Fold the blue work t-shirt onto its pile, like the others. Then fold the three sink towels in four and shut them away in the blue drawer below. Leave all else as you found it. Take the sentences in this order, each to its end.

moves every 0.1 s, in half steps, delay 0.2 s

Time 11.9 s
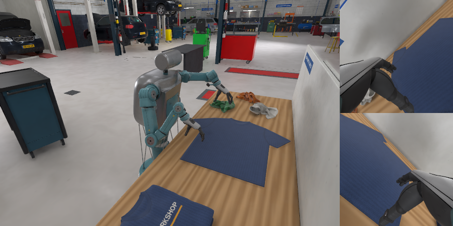C527 R537679508500600500589500454096t515488623i521606624m504606625e470686510 L601654590500600500411500546096t515512623i521394624m504394625e590628671

hold
R500494494500504500500e496488476
R499486487500510500500e490468443
R495478477500518500500e485442409
R494470467500526500500e485420392
R494464462500532500500e488404395
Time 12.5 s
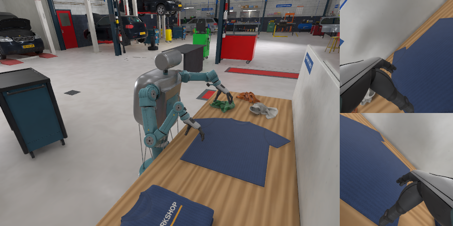C527 R537677505500600500585500448096t515488623i521606624m504606625e468679499 L601654590500600500411500546096t515512623i521394624m504394625e590628671

R492462460501532499500e489398411
R492462460501532499500e490402426
R492464460500532500500e495406441
R492462460500534500500e495408452
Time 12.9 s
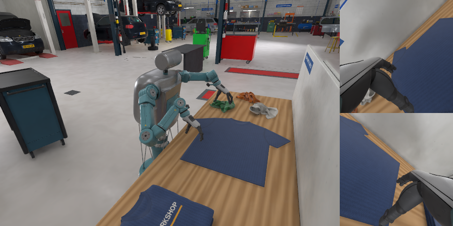C527 R535669497500600500571500430096t515488623i521606624m504606625e466659480 L601654590500600500411500546096t515512623i521394624m504394625e590628671

R492462460501534499500e494410462
R494462462501532499500e493414470
R494462462501532501500e496420476
R492462460500532500500e495424483
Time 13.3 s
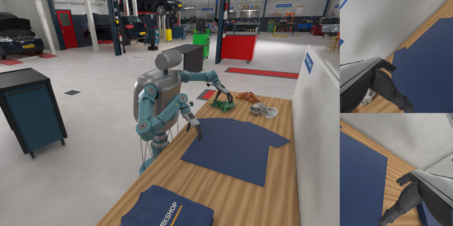C527 R534661488500600500552500414096t515488623i521606624m504606625e465640471 L601654590500600500411500546096t515512623i521394624m504394625e590628671

R492462460500532500500e493428487
R494462462500532500500e493434490
R494462462500532500500e494434494
R494462462500532500500e494438497
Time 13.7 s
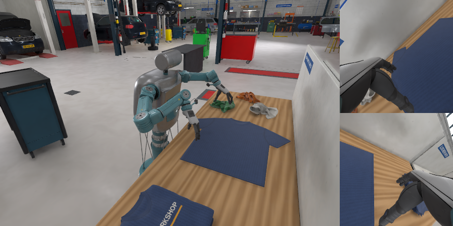C527 R532653480500600500530500405096t515488623i521606624m504606625e464624468 L601653590500600500411500546096t515512623i521394624m504394625e590628671

R492460460500532500500e494440500
R492462460499532501500e497438503
R494462462497532500500e499440504
R494460462499532499500e500446508 Le500496500
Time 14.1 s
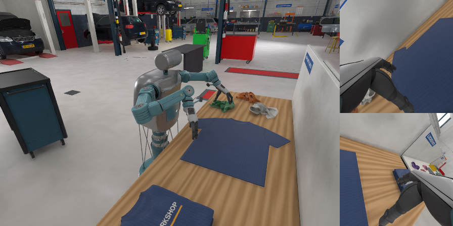C527 R530645472500600501506501400096t515488623i521606624m504606625e463611468 L601654590500600500411500546096t515512623i521394624m504394625e590628671

R492462460500532500500e501448510
R492464463500530500500e504456510
R494466467499526501500e505456511
R493474473499522501500e504464510
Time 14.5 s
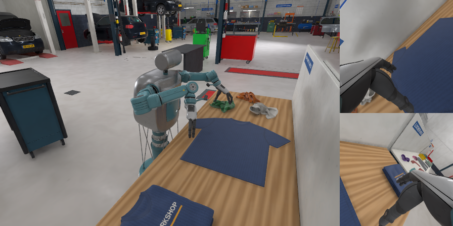C527 R529637464500600501483501401096t515488623i521606624m504606625e463600470 L601654590500600500411500546096t515512623i521394624m504394625e590628671

R496480479499518499500e506474509
R499488487500510500500e501486504
hold
hold
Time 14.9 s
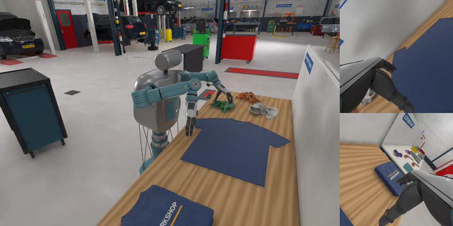C527 R528633459500600500470500405096t515488623i521606624m504606625e464595472 L601654590500600500411500546096t515512623i521394624m504394625e590628671

R500500500
hold
R500500500t500503501i500497501m500497500 L499500501t500497501i500503501m500503500
R500502503499492499500t500508501i500492501m500491500 L496502504500504500500t500492501i500508501m500509500
R498504507499484499500t500512501i500489501m500488500e482496501 L490504507500510500500t500489501i500511501m500512500
R498506510500474500500t500512500i500488500m500488500 L483508511500514500500t500488500i500513500m500512500
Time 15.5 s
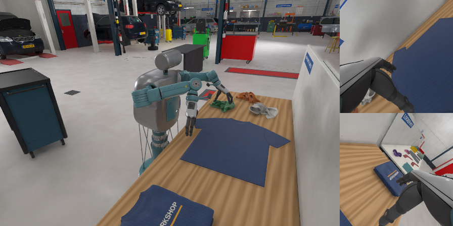C527 R528633459500600500471500404096t515489623i521604625m504605625e463595472 L601654590500600500411500547096t515511623i521396625m504395625e589628671

R498508513500466500500t500511500i500489500m500488500 L479510515500518500500t500489500i500511500m500512500
R498512513500462500500t500512500i500489500m500488500 L477510517500520500500t500488500i500511500m500512500
R497512514500462500500t500503500i500495500m500493500e465512498 L477512514500520500500t500492500i500505500m500507500
R497514514500464500500t500512500i500494500m500498500 L479512515500520500500t500488500i500507500
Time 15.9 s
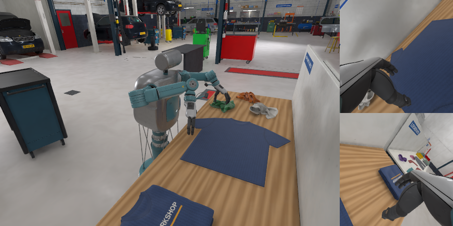C527 R527634461500600500491500400071t515504624i521589626m504590625e458596471 L597655593500600500417500556071t515497624i521411625m504410625e587628677

R497514514500464500500t500502500i500498500m500498500 L479514515500518500500t500499500i500502500m500502500
R498516513501464499500t500504500i500496500m500496500 L479514515500518500500t500497500i500503500
R498518513501464499500t500507500i500494500 L479514512500520500500t501483498i500511499m500508499
R497518514500464500500t501522496i500485498m500492498 L479514512501520501500t500499500i500502500m500503500
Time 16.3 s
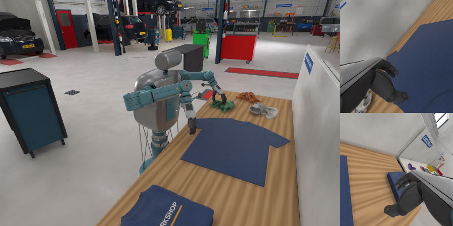C527 R527637464500600499519499402057t515512624i521583626m504584625e451600471 L593658596500600500426501567056t515487624i521418626m504416625e584629684

R497520514500462500500t500504500i500497500m500498500 L477516514501520501500t500491499i500506499m500504499
R498520513500462500500t500495500i500504500 L479516512499520501500t499508500i500496500m500499500
R497522514500464500500i500508501 L480516514499518501500i500497500
R497522514500464500500 L480516514500518500500
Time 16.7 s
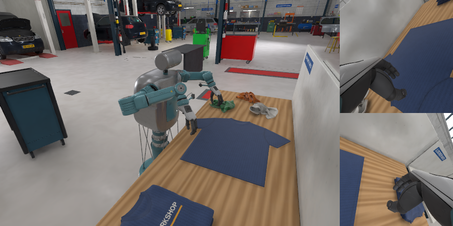C527 R526641467500600500545499410038t516524623i521574625m504578625e444606471 L588661599500600500437500578043t516480624i521424625m504421625e581630689

R497524514501464501500t500497500m500501500 L479518512500520500500
R498524513503464500500 L480518511500520500500
R498524516501464499500 L480520511500520500500
R498526516500464500500 L480520511500520500500
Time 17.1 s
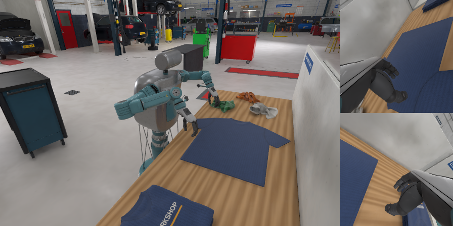C527 R526646470500600500567500426051t515514624i521580626m504580625e438612472 L584665601500600500449500586051t515486624i521420625m504420625e578630695

R497528514500462500500 L479520512501520501500
R497528514500462500500 L480518511501518501500
R497528514500464500500 L480520511500518500500
R497528514501464499500 L483520511500520500500
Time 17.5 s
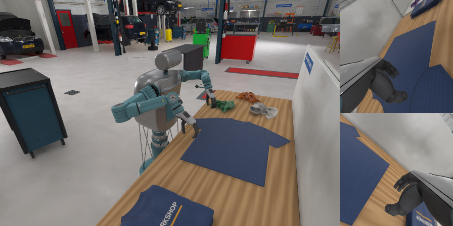C527 R525652473500600500585500447052t515514624i521580626m504580625e433617474 L579669604500600500462500592051t515486624i521420625m504420625e574630699

R497530514501464499500 L484520510500520500500
R497530514500464500500 L484522510500520500500
R497532514500464500500 L481522510500520503500
R498530516500462500500 L481522510500520503500
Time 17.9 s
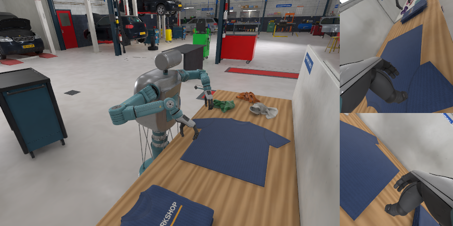C527 R525658476501600500596500471052t515514624i521580626m504580625e429620475 L576673606500600500475500597051t515486624i521420625m504420625e571629702

R498532516500462500500 L481520510500520500500
R497532514500464500500 L481522510500518500500
R495532515500464500500 L481522510500518500500
R497532514500464500500 L480522511500520500500
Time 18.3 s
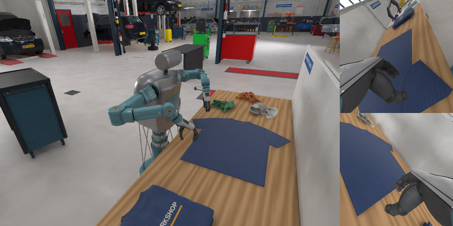C527 R524665480500600500600500498052t515514624i521580626m504580625e428621476 L572678608500600500490500599051t515486624i521420625m504420625e569629704

R498534516500462500500 L480522511500520500500
R498534516500462500500 L479522510500518500500
R497534517500464500500 L480524508500518500500
R495536515500464500500 L480524505500520500500
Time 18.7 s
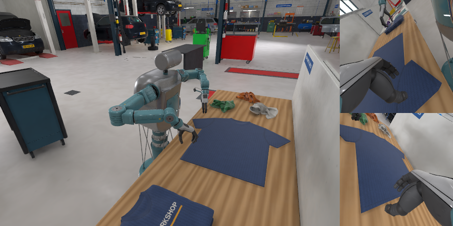C527 R524672483500600500597500525052t515514624i521580626m504580625e430621475 L567683610500600500504500600051t515486624i521420625m504420625e568629706

R497538514500462500500 L480526505500520500500
R498542516500462500500 L480526502500520500500
R497544517500464500500 L480528500500520500500
R497546517500464500500 L479530498500520500500
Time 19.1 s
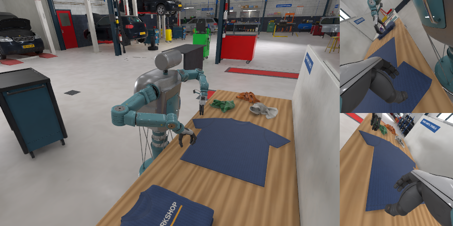C527 R523679486500600501586499550052t515514624i521580626m504580625e434619473 L563688611500600500518500598051t515486624i521420625m504420625e567631706

R495548515500462500500 L479530498500518500500
R497550517500462500500 L479530498500518500500
R498550516500464500500 L479530498500520500500
R498548516500466500500 L482528498500518500500
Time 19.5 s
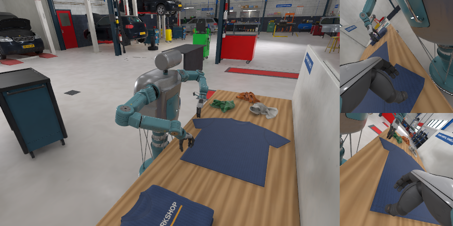C527 R522689490500600501570499572052t515514624i521580626m504580625e442619471 L559694611500600500532500595051t515486624i521420625m504420625e569635704

R497542514500470500500 L483524497500516500500
R497532511500476500500 L487518498500512500500
R498522507500484500500 L492514500500508500500
R500510503
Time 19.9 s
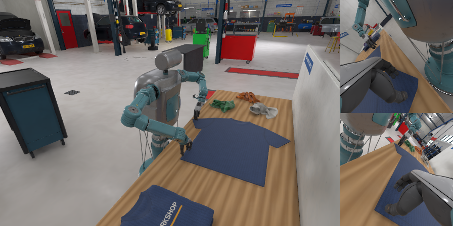C527 R522699493500600501551499586052t515514624i521580626m504580625e450620469 L555700611500600500544500590051t515486624i521420625m504420625e570639701

R500504500 L499502499
hold
L500500500
hold
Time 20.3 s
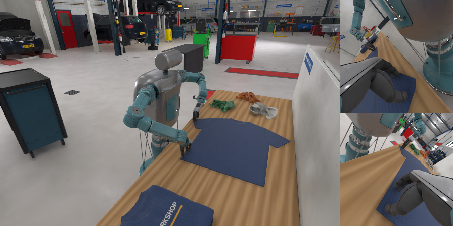C527 R522701494500600501547499588052t515514624i521580626m504580625e451620469 L554701610500600500546500589051t515486624i521420625m504420625e570639701

R500502500 L500504500
R500510500 L500510500
R500516500 L500510500
R500516500 L500508500
R500512500
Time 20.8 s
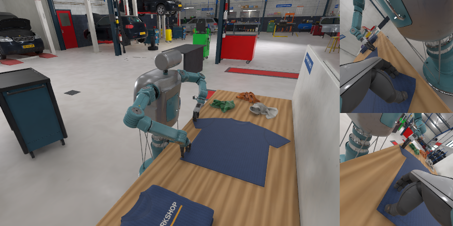C527 R522703493500600501547499588052t515514624i521580626m504580625e452620469 L554703611500600500546500589051t515486624i521420625m504420625e570640701

R500508500
R500506500 L500500500
L500502500
L500504500
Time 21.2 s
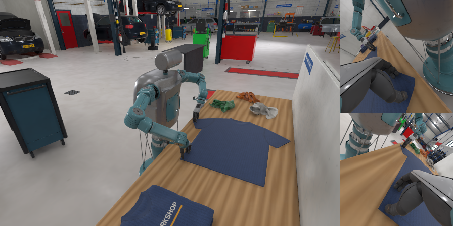C527 R522704494500600501547499588052t515513624i521580626m504580625e453621469 L554703611500600500546500589051t515486624i521420625m504420625e570640701

R500504500500498500500
hold
R500504500500500500500 L501502499
Rt499500501
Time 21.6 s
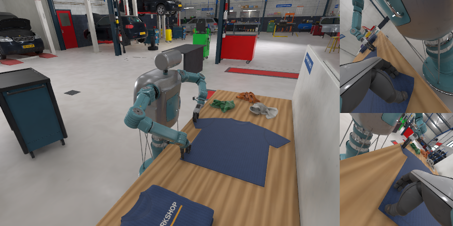C527 R522704494500600501546499589052t516513624i521580626m504580625e453621469 L554704611500600500546500589051t515486624i521420625m504420625e570640701

hold
hold
Rt499501500 L500502500
L500504500
Rm500501501 L500504500
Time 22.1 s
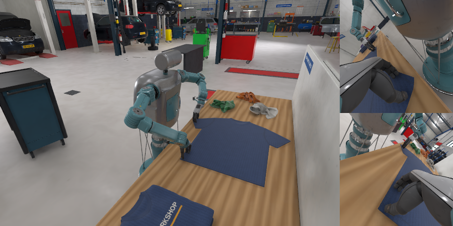C527 R522704494500600500547500588052t516513625i521580626m504580625e453621469 L554704611500600500546500589051t515486624i521420625m504420625e570640701

Rt498500500 L500504500
Lm500499501
hold
Rt499501499 Lt500501501
Rm499502500
Li500499501
hold
Rt499500500 Lt501500500
hold
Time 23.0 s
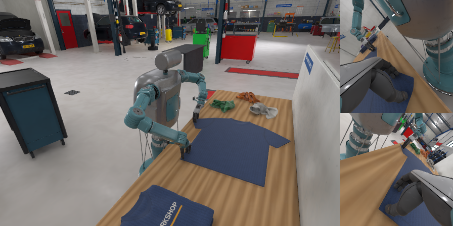C527 R522704494500600501547499588052t515513624i521580626m504580625e453621469 L554704611500600499546501589051t515486625i521421626m504420625e569640701

Rt500502500i500498499m500499500 Lt501498500i500502500m500501501
Rt500505500i500495500m500495500 L500504497t500495500i500505500m500505500
R501504504 L499504496m500505500
R503504506i500495500m500495500 L499504496t500495500i500506500m500506500
R503506506t501504500i500495500m500495500 L499504496t500495500i500507500m500506500
R503504506t501504500i500495500m500495500 L499504496i500507500m500505500
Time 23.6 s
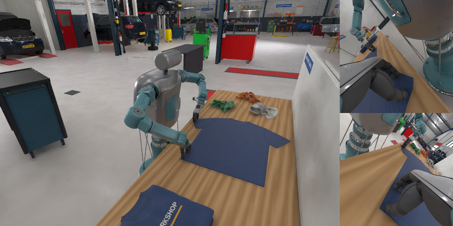C527 R522704494500600501547499588045t515516624i521576625m504577625e453621469 L554704610500600499546501589044t515483625i521424626m504424626e570641700

R503504506i500495500m500495500 L499504496t500495500i500507500m500506500
R503506506t500504500i500495500m500495500 L497504494t500495500i500508500m500506500
R501506507t500504500i500495500m500495500 L497504494t500494500i500508500m500506500
R501504507i500495500m500496500 L497504497t500494499i500508499m500506499
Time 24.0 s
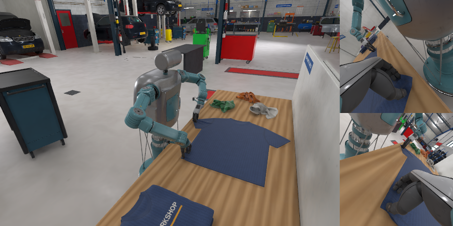C527 R523704495500600501547499589038t515518624i521571625m504571625e454621469 L553704609500600499546501589033t515478625i521431626m504431626e570642699

R503506506t500504500i500495500m500496500 L497504497t500494499i500508499m500506499
R503506506t500505500i500495500m500496500 L497504497t500494500i500508499m500505500
R500504506i500495500m500496500 L499504496m500504500
R500506506t500505500i500495500m500496500 L497504494t500496500i500505500m500504500
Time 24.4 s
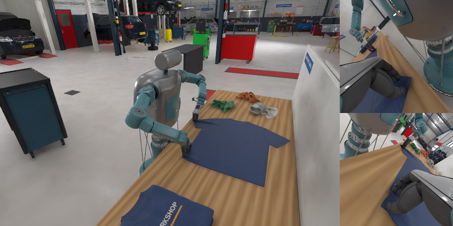C527 R524704496500600500546500589030t515520624i521565625m504566625e454621468 L552704607500600499546501589018t515472624i521440625m504438625e571643698

R503506506t501505500i500494500m500496500 L497504494t501494500i500505500m500505500
R503504506t501505500i500494500m500496500 L497504494i500505500
R501506507t501506500i500494500m500496501 L497504494t501494500i500505500m500504500
R501506507t500506500i500494500m500496501 L497504494t500494499i500505499m500505500
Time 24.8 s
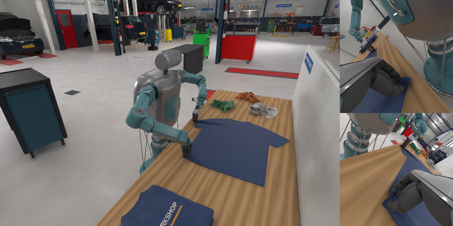C527 R524704498500600500547500588021t515524624i521559626m504561625e455621468 L552704606500600499546500589008t515468625i521447625m504443625e571644697

R500504506t500506500i500494499m500496500 L497504494t500493499i500505499
R501506504t500506500i500493499m500495500 Lt500497499m500505500
Rt500506500i500494499m500495500 Lm500505500
R499504501t500506500i500495499m500495500 Lm500505500
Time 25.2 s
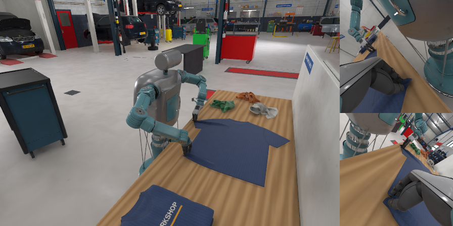C527 R525704499500600500547500588010t515529625i521553626m504556625e456621468 L551704605500600500546500589003t515466625i521450625m504448625e572645696

Rt500507500m500495500 Lt501484496i499507497m500503498
Rt501504499m500494500 Lt503469488i498516492m500507495
R500506500t501509498i500496499m501498499 Lt505458479i497524486m501511492
Rt503524492i498486494m501493496 Lt505458479i497526486
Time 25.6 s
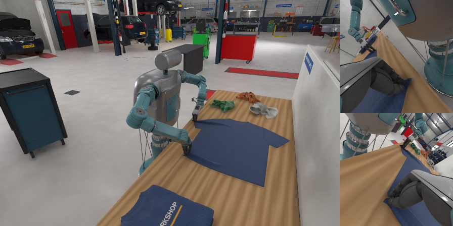C527 R525704499500600500547500588003t514532626i521549625m504551626e455621468 L551704605500600499546500589001t515467625i521451625m504450626e572645696

Rt504537484i497478488m501489493
Rt505542479i495474485m501487492
Rm502486492 Li497527485m503512494
Lt506459478
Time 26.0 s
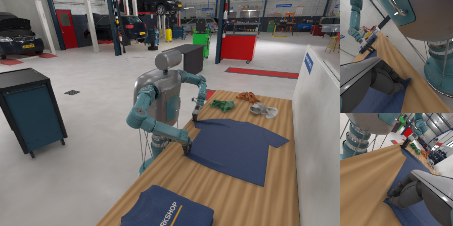C527 R525704499500600500547500589001t514533625i522548625m502550626e456621468 L551704605500600500546500589000t515465625i521450625m502450625e572645696

Lm502513493
Rt506542479
hold
R497502500m503485492 L499500501
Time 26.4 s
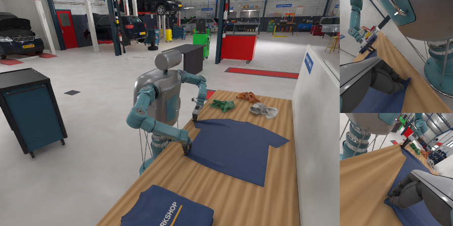C527 R525704499500600501547499589000t514534625i522548625m502550626e456621468 L551704605500600499546500589000t516465625i521450625m507450625e572645696

R497496500 L497494503
R496488501 L497488503
R494484503499500501500 L497484503501500501500
R494482503 L496482501
